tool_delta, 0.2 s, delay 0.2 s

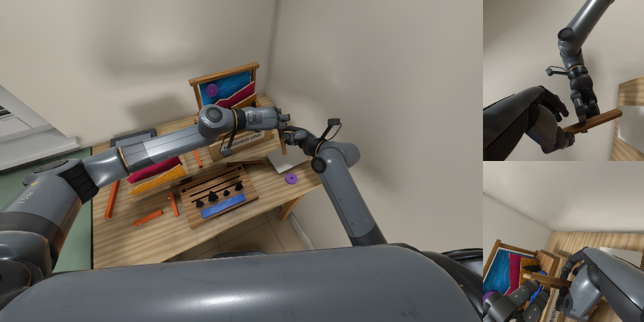R 134 473 423, -92 15 35, 37 56 74, 2, tips 17 32 107, 25 57 109, 6 45 64, -13 42 57. L 113 425 414, 53 64 56, -84 49 24, 29, tips 17 -24 124, 26 -70 124, 6 -70 124, -13 -40 66. Base. Head -4 57. Camera 639, 0 84 54, 100 0 0

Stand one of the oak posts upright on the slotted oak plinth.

R500500500500500500498t502508497i499492495m500500501r500500500 L501501508498496500499t500500499i500500500m500500501r500500500
